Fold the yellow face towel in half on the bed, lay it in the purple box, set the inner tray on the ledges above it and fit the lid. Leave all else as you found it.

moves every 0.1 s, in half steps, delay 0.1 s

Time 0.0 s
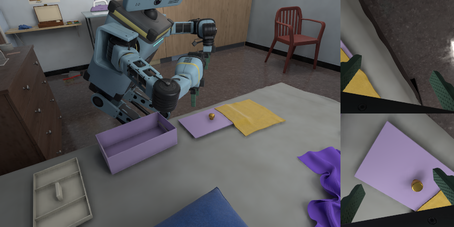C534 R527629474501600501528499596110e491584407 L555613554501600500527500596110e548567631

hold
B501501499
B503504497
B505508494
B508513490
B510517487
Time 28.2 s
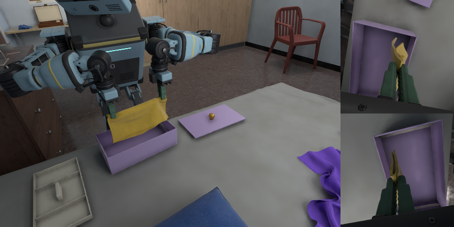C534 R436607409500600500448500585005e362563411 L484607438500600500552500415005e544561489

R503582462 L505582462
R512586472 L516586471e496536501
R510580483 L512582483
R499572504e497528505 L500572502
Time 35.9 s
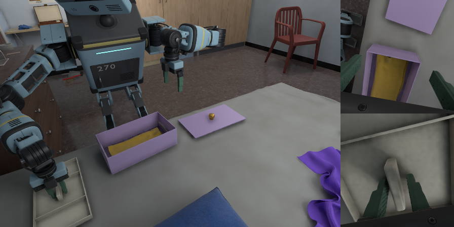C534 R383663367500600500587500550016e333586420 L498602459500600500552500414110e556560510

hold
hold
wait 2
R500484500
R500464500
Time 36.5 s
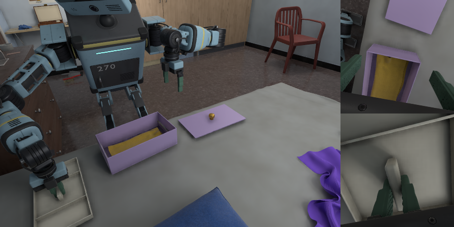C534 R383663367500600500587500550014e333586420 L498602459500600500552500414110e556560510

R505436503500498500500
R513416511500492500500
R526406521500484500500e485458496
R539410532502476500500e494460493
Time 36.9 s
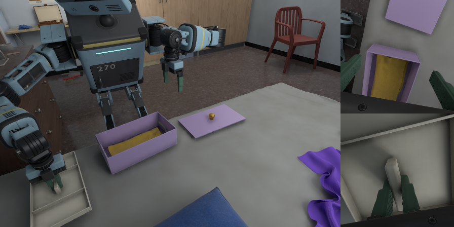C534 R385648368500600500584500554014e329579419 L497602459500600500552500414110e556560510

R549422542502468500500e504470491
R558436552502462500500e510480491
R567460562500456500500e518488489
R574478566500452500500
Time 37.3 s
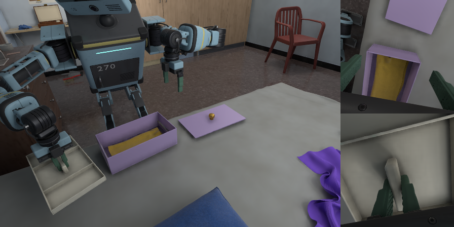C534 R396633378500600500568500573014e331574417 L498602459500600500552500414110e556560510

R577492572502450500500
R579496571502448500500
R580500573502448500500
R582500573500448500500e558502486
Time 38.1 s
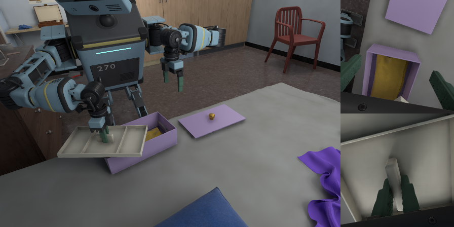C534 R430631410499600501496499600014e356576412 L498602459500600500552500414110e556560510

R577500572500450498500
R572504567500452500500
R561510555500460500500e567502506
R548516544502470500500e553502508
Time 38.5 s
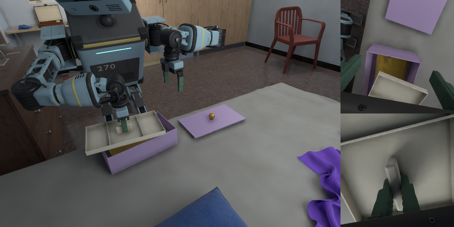C534 R446632425499600500460500592014e372578413 L498602459500600500552500414110e556560510

R531514527502480500500
R516510517500488500500
R508504506
hold
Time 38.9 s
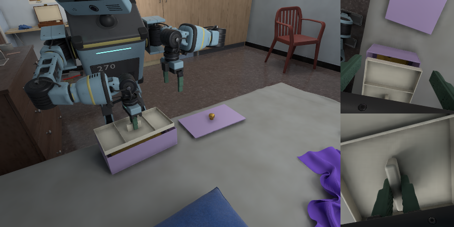C534 R451635430499600500448499586014e377578415 L498602459500600500552500414110e556560510

R500500500
hold
hold
R500502502
R501506504
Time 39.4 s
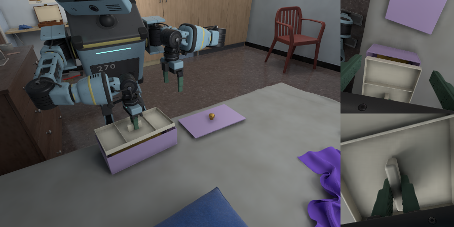C534 R452635431499600500448500585014e378579415 L498602459500600500552500414110e556560510

R501510506
R501514506
R501516504
R500518502
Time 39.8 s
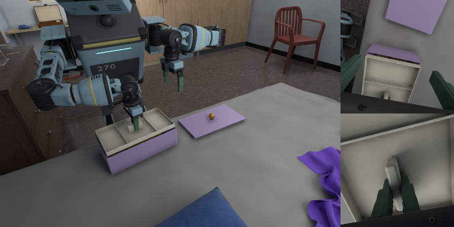C534 R452638432499600500448499585014e378580415 L498602459500600500552500414110e556560510

R500514500
R500510500
hold
hold
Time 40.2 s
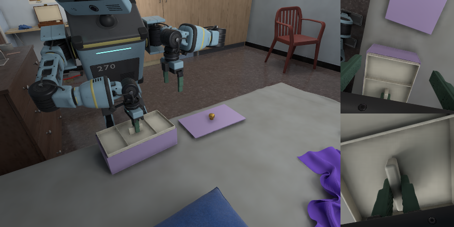C534 R452641432499600500448500585014e378582416 L498602459500600500552500414110e556560510

hold
R500512500
R500526500
R498538500
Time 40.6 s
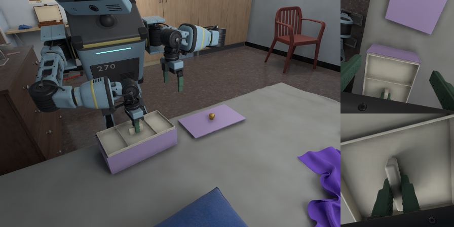C534 R452642432499600500448500585014e378582416 L498602459500600500552500414110e556560510

R500544500
R500540500
R500526500
R498516500
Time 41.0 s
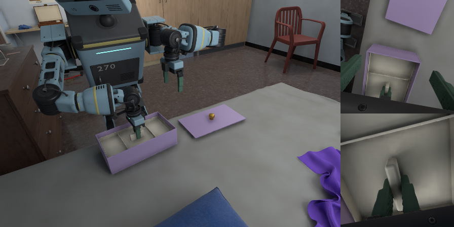C534 R452652432499600500448499585014e378588418 L498602459500600500552500414110e556560510

R500510500
hold
hold
R498508500500500500530
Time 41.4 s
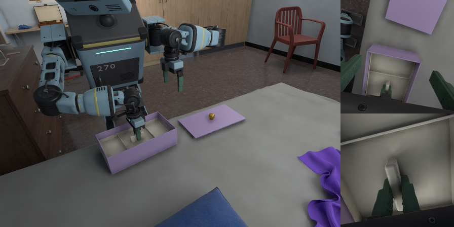C534 R452653432500600500448500585014e378588418 L497602459500600500552500414110e556560510

hold
R500504500
hold
hold
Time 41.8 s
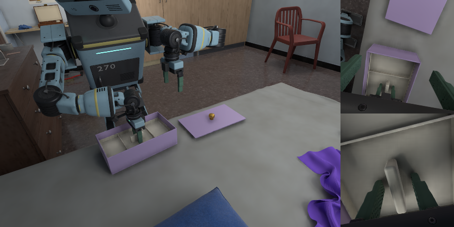C534 R452654432500600500448500585044e378588418 L498602459500600500552500414110e556560510

hold
R500484500
R500464500
R498438499e497464486
R493418496e492452483
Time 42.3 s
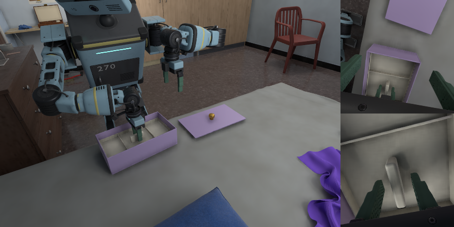C534 R452650432500600500448500585044e378587417 L498602459500600500552500414110e556560510

R485406487e481450482
R473406482502500501513e471452482 L502502501500500500490
R458416473e457456484 L514510505
R449428467500500500524e445460487 L527518510500500500486
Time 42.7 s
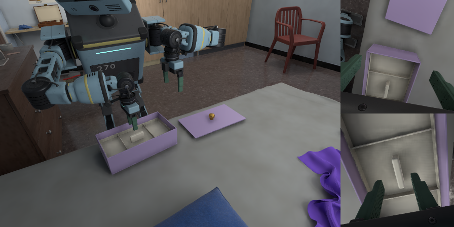C534 R447628429500600500448500585053e372574413 L498602460500600500552500414100e556561511

R442446463e438468490 L550534519
R437458460500500500512 L570546524498502500491
R434466458 L581554530
R434468458500500502512 L584556531500500498490
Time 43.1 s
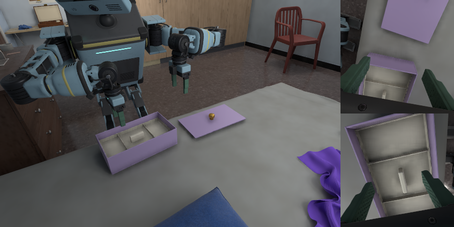C534 R434617421500600500448501585082e357568411 L510610464499600500551500414082e560564527

R434468458 L584556531
R434468458502500500512 L585556529500500500491
R432468457 L585556529
R432468459500500502503 L583556529500500500497
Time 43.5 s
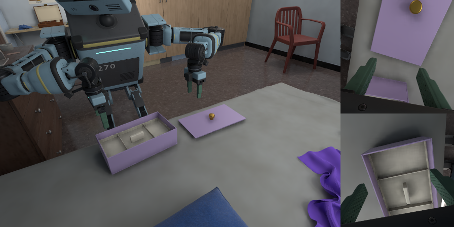C534 R422611413500600500448500585107e346566412 L526621470500600500551500414063e561565540

R439470461e448478513 L579560530
R446474466e456482513 L575564527
R463484476500500500500e467488510 L561572520498500499500
R480492486 L543576514
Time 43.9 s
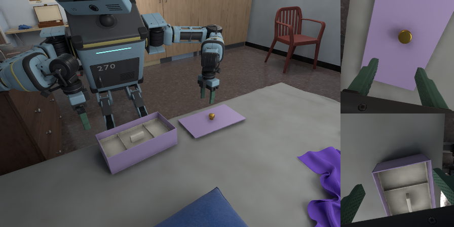C534 R407604404500600500448500585110e333561415 L545636476499600500551501414060e560566552

R492496494 L527562508
L513542503
L504520501
hold
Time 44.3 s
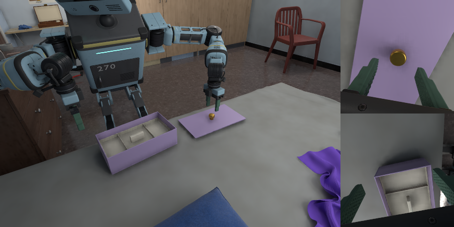C534 R406603403500600500448500585110e332561416 L550648478500600500551500414060e560568552

R500500500
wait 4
L501498498
hold
L500500500
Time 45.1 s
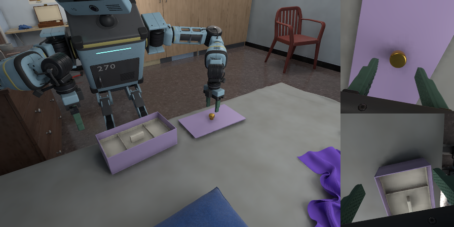C534 R406603403500600500448500585110e332561416 L550648478500600500551500414060e560568552

hold
hold
L500512498e502496489
L500524498e501502487
L499538496
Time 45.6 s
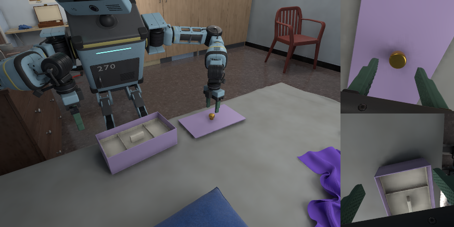C534 R406603403500600500448500585110e332561416 L550651478500600500551500414060e560567550

L498550499
L500548498
L500542500
L502532500
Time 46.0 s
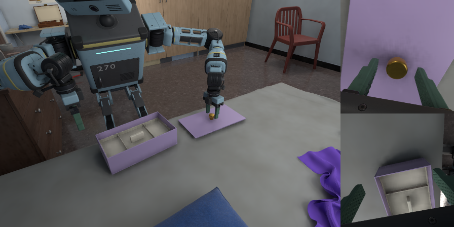C534 R406603403500600500448500585110e332561416 L550661478500600500551500414060e560571547

L502520500
L500510500
hold
hold
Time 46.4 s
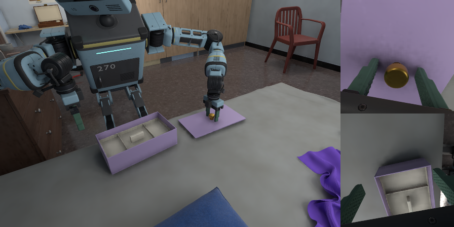C534 R406603403500600500448500585110e332561416 L550664478500600500551500414060e560572547

L500498500500500500460
L500500500500498500460
L500500500500498500460
L500500500500500500460
L500500500500500500467
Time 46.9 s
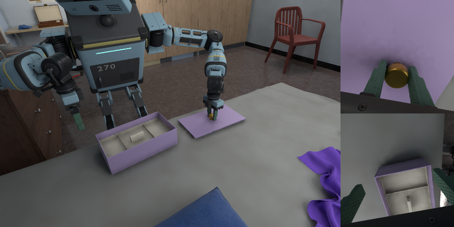C534 R406603403500600500448500585110e332561416 L550664478500600500551500414033e560572547

hold
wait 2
L500484500
L498466500
L495438497
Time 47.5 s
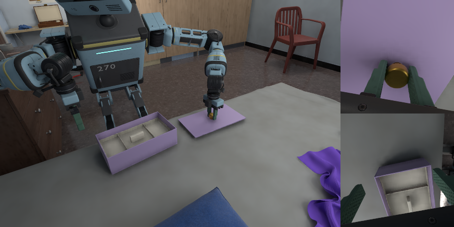C534 R406603403500600500448500585110e332561416 L550662478500600500551500414033e560572547

L489418497
L477406489
L461410485
L449422477
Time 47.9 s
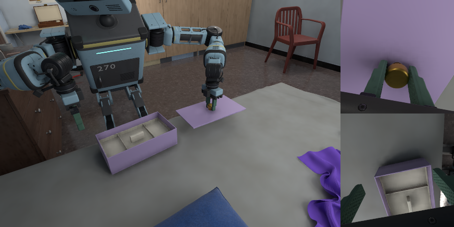C534 R406603403500600500448500585110e332561416 L546644476500600500552500414033e560568550

L440436471500498502500e504490464
L428458466
L416478461500498500500
L410494458500498500500
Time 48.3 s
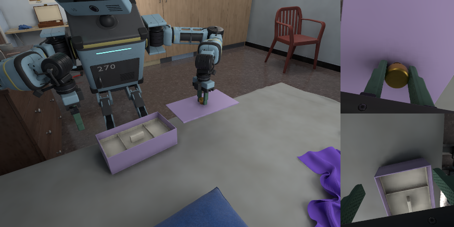C534 R406603403500600500448500585110e332561416 L532632470500600500553500415033e561566544

L407498457500498500500
L407500457500498500500
L407498457500498502500
L407498457500498502500e471516406
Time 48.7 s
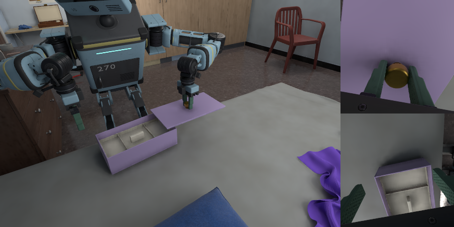C534 R406603403500600500448500585110e332561416 L510632459500600500555500416033e558572521

L407498457500498500500e465514406
L407498455500498500500e459516407
L407500457500498500500e454514410
L407500457
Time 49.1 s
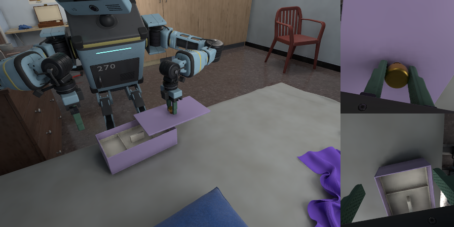C534 R406603403500600500448500585110e332561416 L489632450500600500557500418033e549575500

L407498457498498500500
L407498457
L409498456500498502500
L412500458500496502500
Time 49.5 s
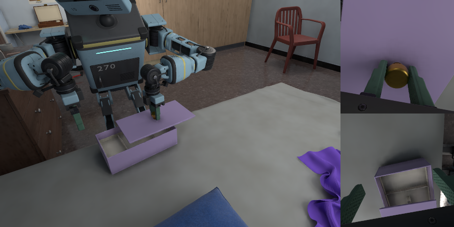C534 R406603403500600500448500585110e332561416 L472632441500600500558500418033e539578487

L416504461e430504441
L430510468e440502455
L446514474498498500500
L465514484
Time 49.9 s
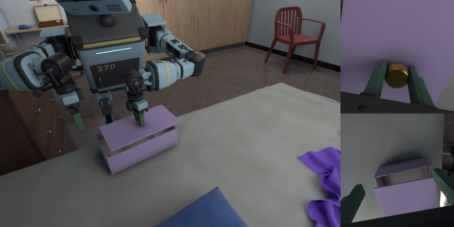C534 R406603402500600500448500585110e332561416 L455634433500600500559500420033e524579474

L482510492500500500500
L493504496
hold
hold
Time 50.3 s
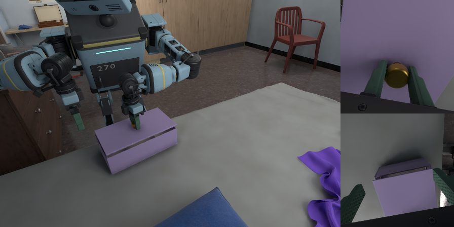C534 R406603403500600500448500585110e332561416 L451636432500600500560500420033e519581471

hold
L500500500
hold
L500504500
L500506500
L500508500
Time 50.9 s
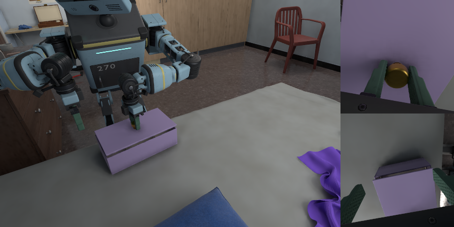C534 R406603403500600500448500585110e332561416 L451637432500600500560500420033e519581471

L500510500
L500514500
L500516500
L500512500
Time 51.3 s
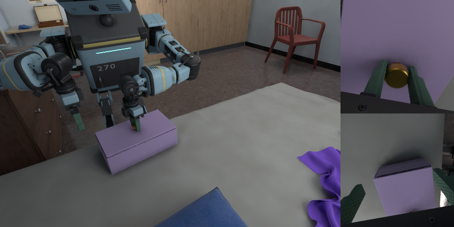C534 R406603403500600500448500585110e332561416 L451639432499600500560500420033e519583472

L500510500
hold
hold
L500506500500498500527
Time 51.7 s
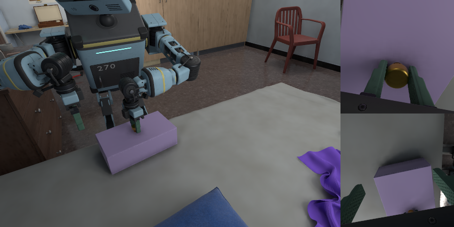C534 R406603403500600500448500585110e332561416 L451641432499600500560500420033e519584472

hold
hold
hold
hold
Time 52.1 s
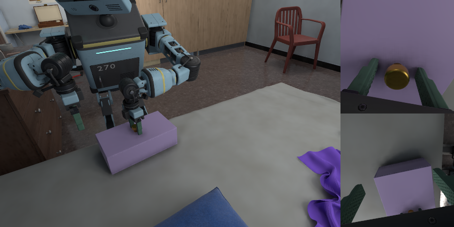C534 R406603403500600500448500585110e332561416 L451642432499600499561500420060e519584472

hold
L502492501
L502476501
L500452500
L498426499
L498406499e503448487
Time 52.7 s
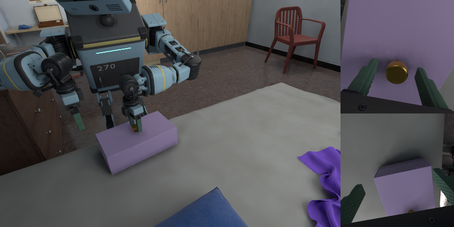C534 R406603403500600500448500585110e332561416 L451634432499600499561500420060e519580471

L498402500e501442485
L500416502
L500442500
L500466500
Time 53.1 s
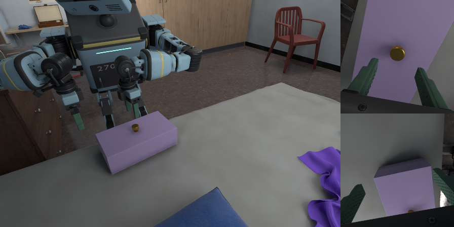C534 R406603403500600500448500585110e332561416 L451617432500600499561500420060e520571469

hold
L500498500500502500500
hold
hold
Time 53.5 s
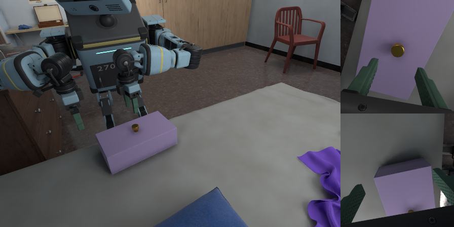C534 R406603403500600500448500585110e332561416 L451612432500600500560500420060e520569468

hold
hold
hold
hold
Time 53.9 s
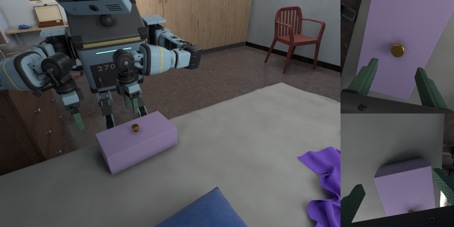C534 R406603403500600500448500585110e332561416 L451613432500600500560500420060e520569468

hold
hold
hold
hold
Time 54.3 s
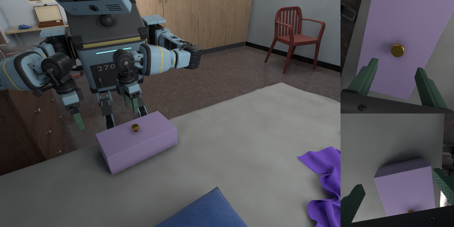C534 R406603403500600500448500585110e332561416 L451613432500600500560500420060e520569468

done
